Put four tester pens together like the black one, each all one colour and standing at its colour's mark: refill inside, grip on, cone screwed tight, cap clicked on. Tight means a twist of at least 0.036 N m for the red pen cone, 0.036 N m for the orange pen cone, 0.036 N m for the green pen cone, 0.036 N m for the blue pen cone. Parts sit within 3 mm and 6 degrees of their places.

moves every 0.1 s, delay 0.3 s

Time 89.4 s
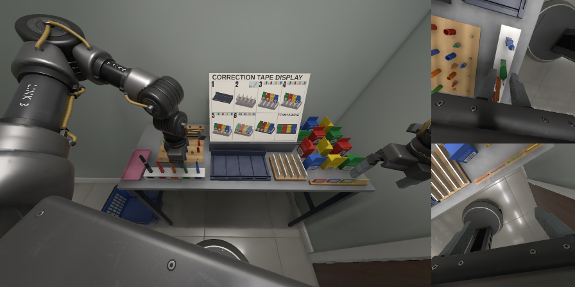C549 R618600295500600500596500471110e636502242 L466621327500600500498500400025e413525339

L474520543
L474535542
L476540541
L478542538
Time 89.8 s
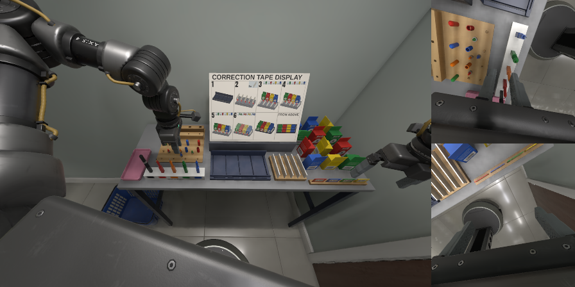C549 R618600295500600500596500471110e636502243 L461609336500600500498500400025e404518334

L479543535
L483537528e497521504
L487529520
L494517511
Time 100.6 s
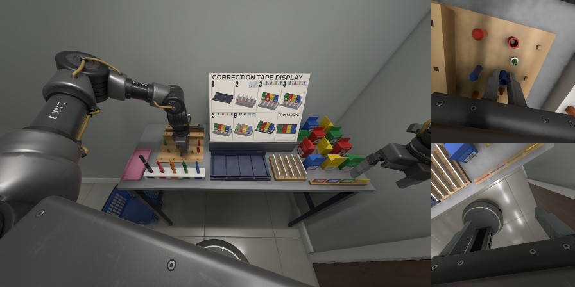C549 R618600295500600500596500471110e636502243 L462646361500600500498500400013e413544343

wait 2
L500491500
L500480499
L501464497e495473495
L504453491
L510448481
L516452471
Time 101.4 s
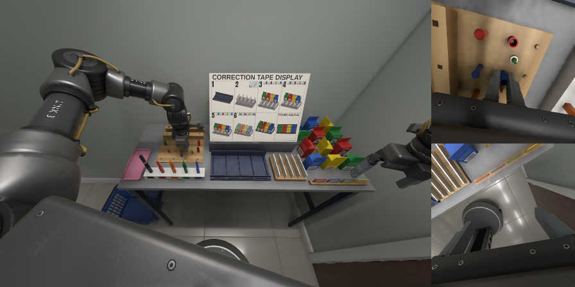C549 R618600295500600500596500471110e636502242 L462642361500600500498500400012e412542342

L521460461
L524467456
L526474451e520477498
L527480451e526478499
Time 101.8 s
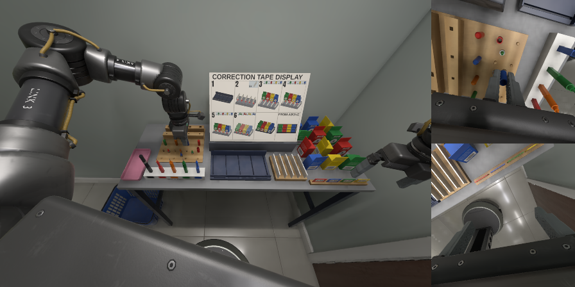C549 R618599295500600500596500471110e636501243 L465623354500600501498501400012e411529340

L523487457
L517495467
L510500480
L505503491
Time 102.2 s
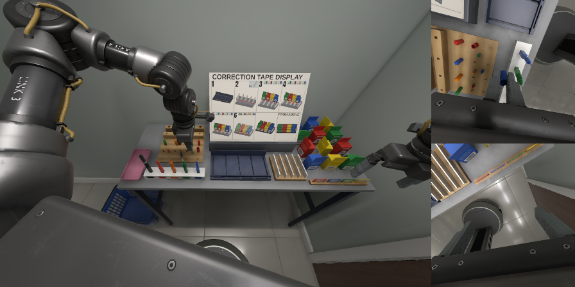C549 R618600295500600500596500471110e636502243 L475612336500600501498501400012e418519338

hold
hold
hold
hold
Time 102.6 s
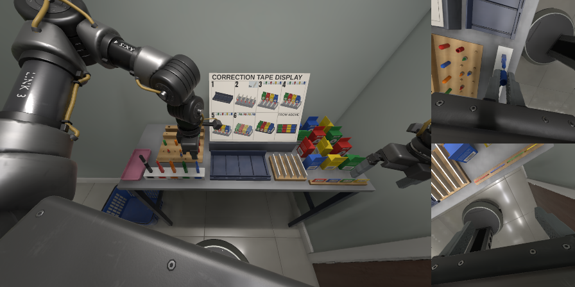C549 R618600295500600500596500471110e636502243 L479611327500600500498500400012e424518339

hold
L500504500
L500509499
L500513499
L499515500
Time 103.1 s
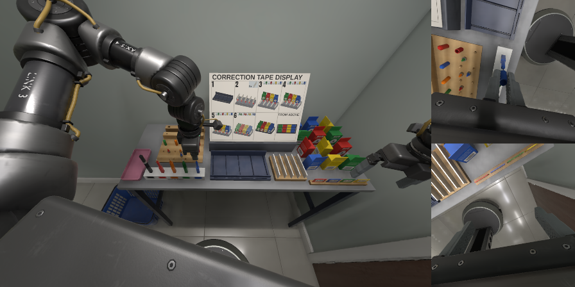C549 R618600295500600500596500471110e636502243 L480611327500600500498500400012e425518339

L499513500
L500510500
L500506500
L500505500
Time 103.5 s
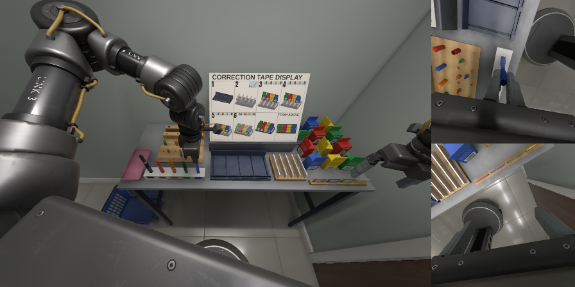C549 R618600295500600500596500471110e636502243 L480617327500600500498500400012e426522340

hold
hold
hold
L500505500
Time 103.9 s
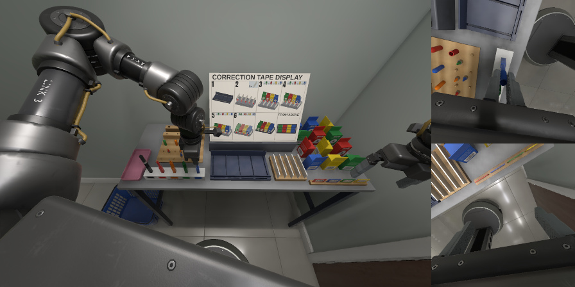C549 R618600295500600500596500471110e636502243 L480619327500600500498500400012e426524341

L500511500
L500517500
L500518500
L500515499
L500509500
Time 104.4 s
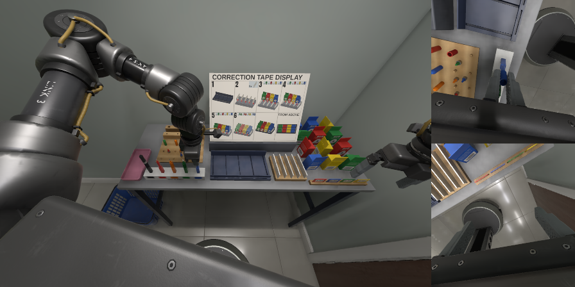C549 R618600295500600500596500471110e636502243 L480621327500600500498500400012e427526342

L500504500
L500502500500500500513
hold
hold
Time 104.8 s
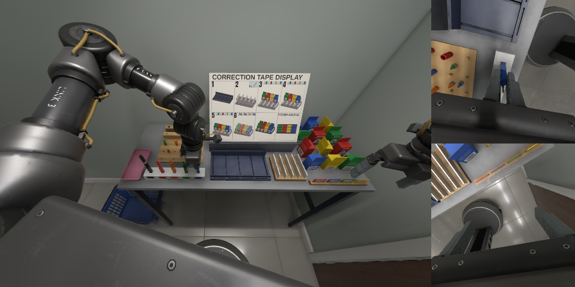C549 R618600295500600500596500471110e636502242 L480627326500600500498500400012e428531343

hold
hold
hold
L500492500
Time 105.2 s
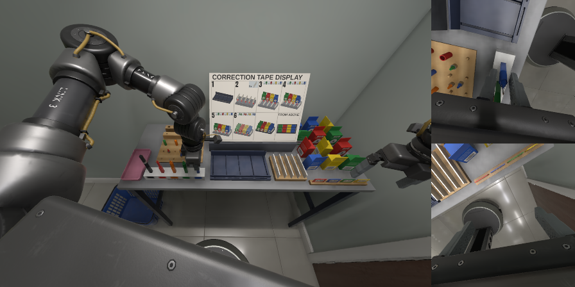C549 R618600295500600500596500471110e636502243 L480628327500600500498500400025e428531343

L500483500
L500467500e493471492
L499456501e491463488
L499457512
L497469525
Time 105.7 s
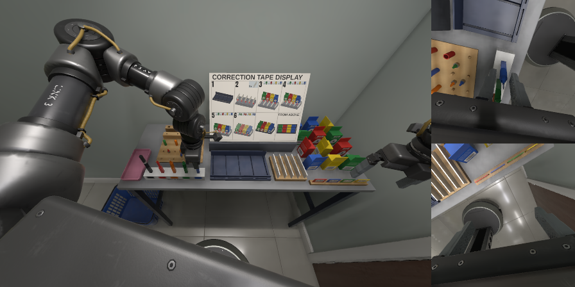C549 R618600295500600500596500471110e636502242 L480623326500600500498500400025e427529343

L496495538
L495519544
L495537545
L496541542e504528509
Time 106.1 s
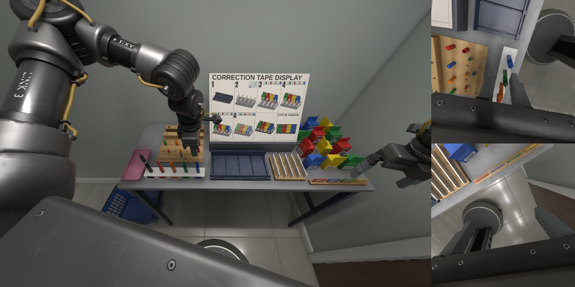C549 R618600295500600500596500471110e636502243 L479609333500600500498500400025e423518339

L496543538e507529509
L496542534e508529508
L497536527e508526507
L498528519e504518504
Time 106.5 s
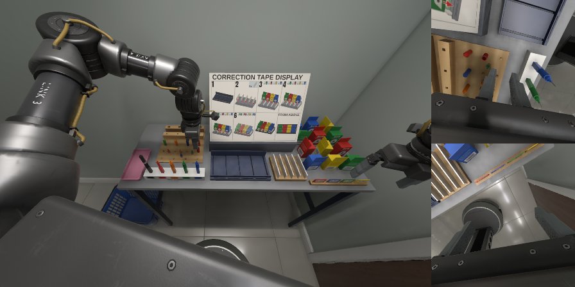C549 R618600295500600500596500471110e636501242 L478622350500600499498499400025e422526341

L499517510
L500510504
hold
hold
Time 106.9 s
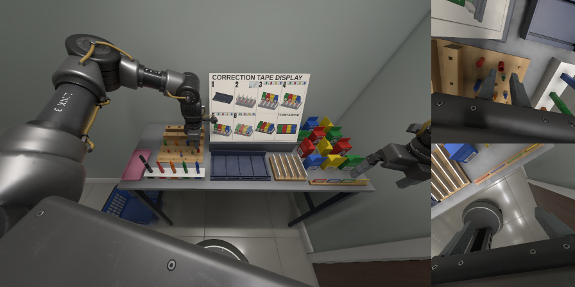C549 R618600295500600500596500471110e636501242 L477635360500600499498499400025e425536344

hold
hold
hold
hold
L500506499
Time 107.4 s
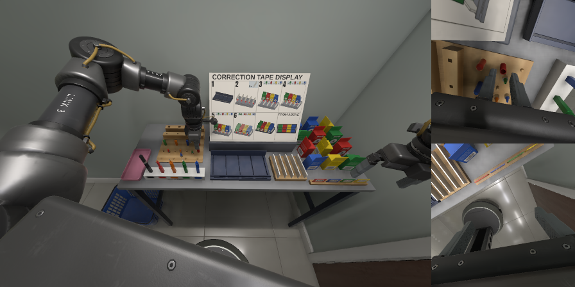C549 R618600295500600500596500471110e636502243 L477636361500600500498500400025e426537344

L500512499
L500519500
L500521501
L500517500
L500510499
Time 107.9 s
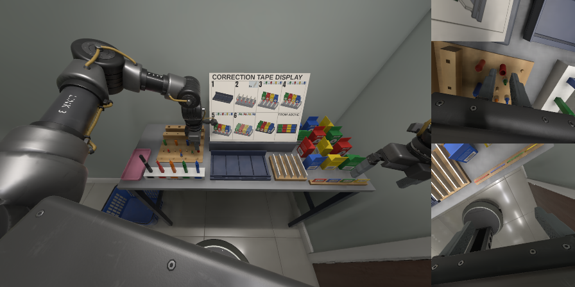C549 R618600295500600500596500471110e636502243 L477638360500600500498500400025e426539345

L500504500
hold
hold
L500499500500500500475
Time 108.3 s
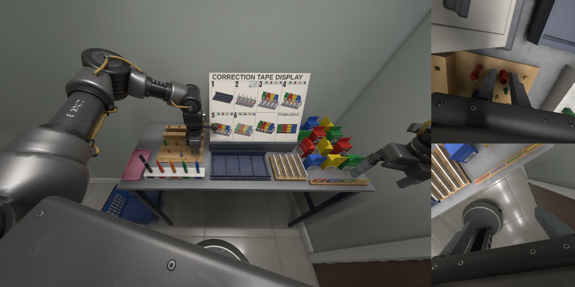C549 R618600295500600500596500471110e636502242 L477645360500600500498500400025e427544345

hold
hold
hold
hold
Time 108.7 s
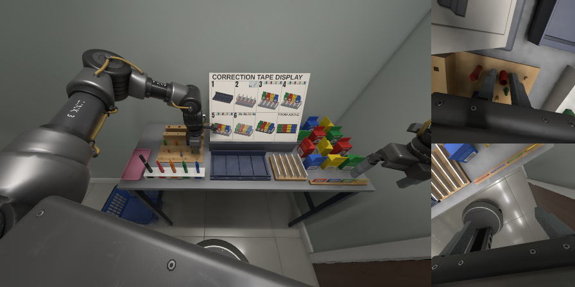C549 R618600295500600500596500471110e636502242 L477645361500600500498500400023e427544345

hold
L500492500
L499482499
L497466497
L493456493e486467493
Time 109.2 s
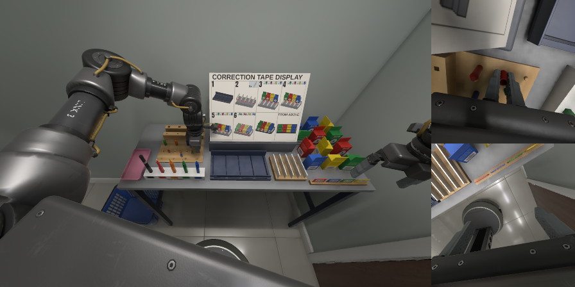C549 R618600295500600500596500471110e636502242 L477645361500600500498500400012e427544345

L485452485
L475455477
L467462470
L463469466
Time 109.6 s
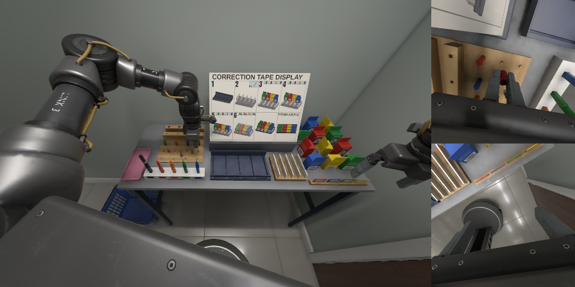C549 R618600295500600500596500471110e636501242 L475631359500600500498500400012e424536344

L460475463
L460480462e456486478
L459484461e456490476
L459487461e457494474
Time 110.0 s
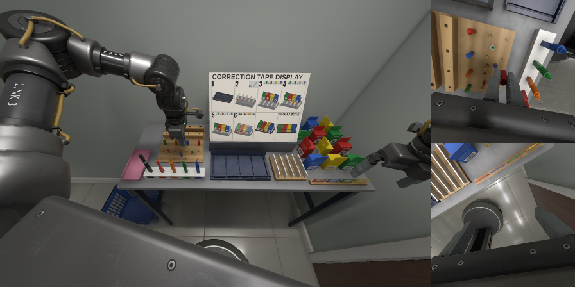C549 R618599295500600500596500471110e636502242 L462617347500600501498501400012e409525338

L466493468e464499478
L475498476
L486502487
L493503494
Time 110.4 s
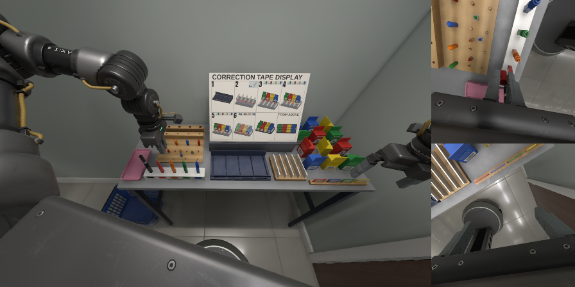C549 R618600295500600500596500471110e636502243 L446610332500600501498501400012e391521329

L498502498
hold
hold
hold
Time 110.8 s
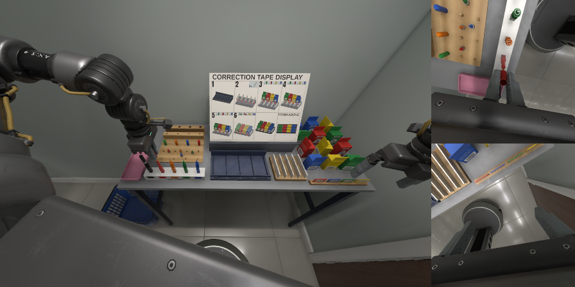C549 R618600295500600500596500471110e636502242 L441611328500600500498500400012e384522324

hold
hold
L500504500
L499508500
L499513500
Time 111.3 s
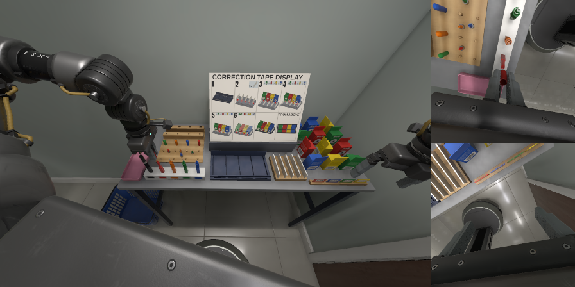C549 R618600295500600500596500471110e636502243 L441611327500600500498500400012e383522324

L500515500
L500513500
L500509500
L500506500
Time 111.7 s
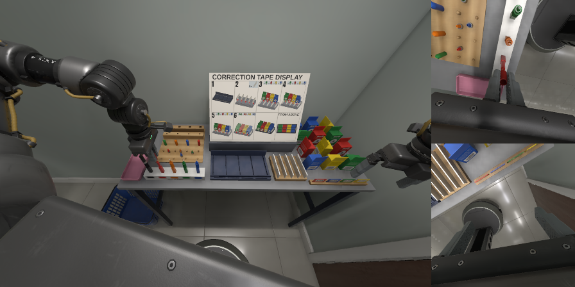C549 R618600295500600500596500471110e636502243 L440615328500600500498500400012e384524325

L500505499
L500503500
hold
L500500500
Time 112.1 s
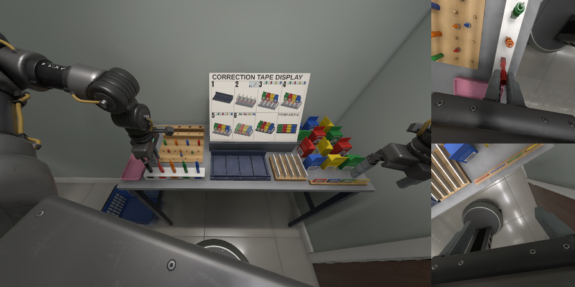C549 R618600295500600500596500471110e636502243 L440618328500600500498500400012e384527326

hold
hold
L500505500
L500511500
L500517500
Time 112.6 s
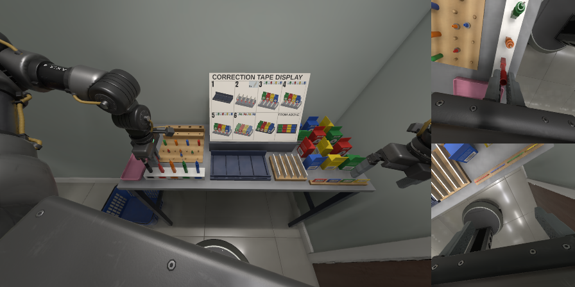C549 R618600295500600500596500471110e636502243 L440619327500600500498500400012e384528327

L500518500
L500515500
L500509500
L500504500
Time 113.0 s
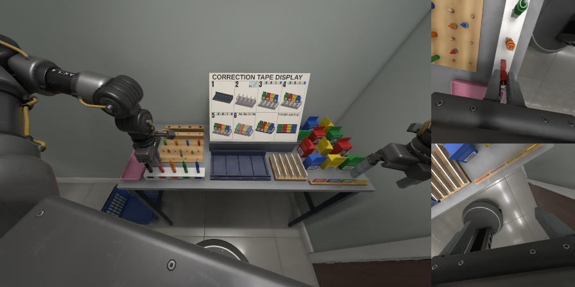C549 R618600295500600500596500471110e636502243 L440624327500600500498500400012e385530328

L500502499500500500513
hold
hold
hold
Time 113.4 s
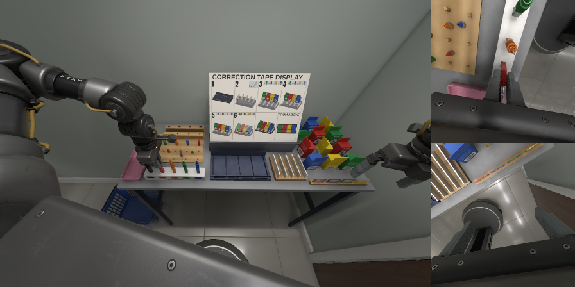C549 R618600295500600500596500471110e636502243 L441627328500600500498500400012e385534329

hold
hold
L500492500500499500500
L500483500500498500500e497484495
L500468500500495500500
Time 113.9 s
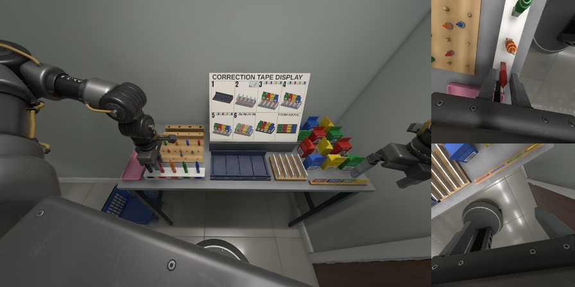C549 R618600295500600500596500471110e636502243 L441627327500600500498500400025e385534329

L500457502500493500500
L500456512500492500500
L498468524500492500500e498478490
L498494536500491500500e504493500
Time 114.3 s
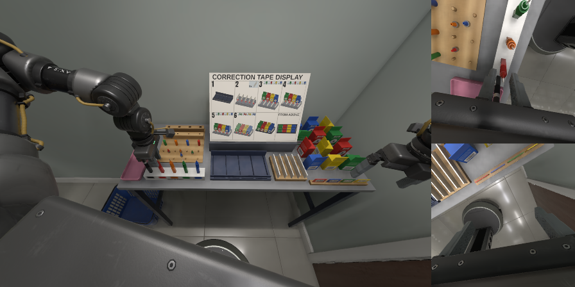C549 R618600295500600500596500471110e636502242 L440619327500600500502500400025e385529327

L497520543500491500500e509509510
L498537543500491500500
L497542541500491500500
L498543537501491500500
